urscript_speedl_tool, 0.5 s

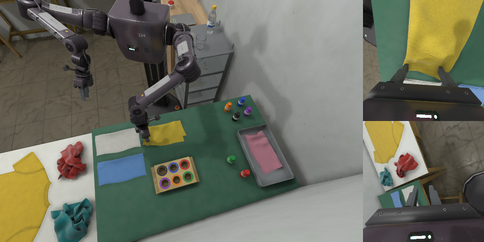R -510 836 580, -18 87 -47, 5 48 87, 28. L -178 980 422, 1 100 0, 32 0 -95, 78. Base. Camera 996, 3 89 46, 100 -3 0

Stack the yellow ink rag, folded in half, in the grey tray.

speedl(in_tool([0.000, 0.000, 0.000, 0.00, 0.00, 0.00]), a=5) # right
rq_move(189) # right
speedl(in_tool([-0.001, 0.000, -0.061, 0.00, 0.00, 0.00]), a=5) # left
rq_move(75) # left
set_base([0.000, 0.000, 0.000])
